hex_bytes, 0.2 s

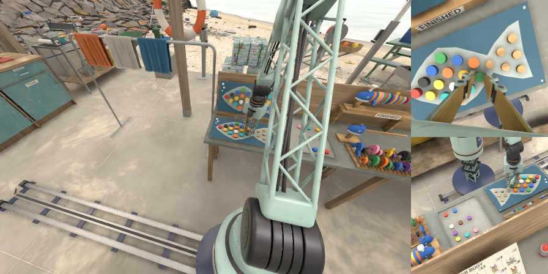R 307 727 732, 0 100 0, 73 0 -69, 30. Base. Camera 772, 0 73 68, 100 0 0

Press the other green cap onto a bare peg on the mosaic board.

800800800800800800BF0800800800
